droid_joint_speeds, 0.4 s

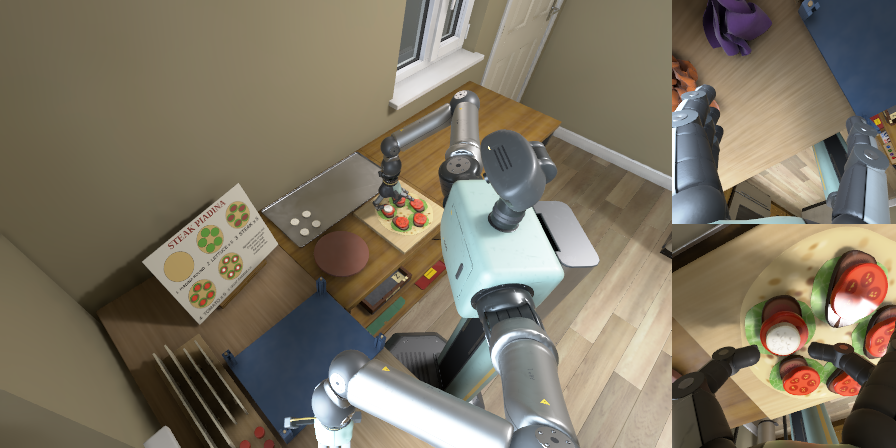R joints 70 111 -101 126 -67 -12 -100, 199 -519 62, -7 -3 -100, -92 -39 8, 44, tips 0 -32 129, 23 102 129, 0 30 130, -23 102 129. L joints -25 130 25 117 -66 29 -129, 450 367 296, 0 0 -100, 0 -100 0, 126, tips 0 76 145, 23 -74 147, 0 -74 147, -23 -74 147. Torso joints 805. Base. Camera 457 542 1216, -2 -64 -77, -100 3 1

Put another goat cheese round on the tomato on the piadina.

[0.04, -0.29, 0.27, -0.07, -0.27, 0.08, -0.08, 0.65, 0.000, 0.000, 0.000, 0.000, 0.000, 0.000, 0.000, 0.000, 0.000, 0.000, 0.000, 0.000, 0.01, 0.01, 0.01, -0.01, -0.01, 0.02, -0.01, 0.00, 0.000, 0.000, 0.000, 0.000, 0.000, 0.000, 0.000, 0.000, 0.000, 0.000, 0.000, 0.000, -0.009, 0.000, 0.000, 0.000]
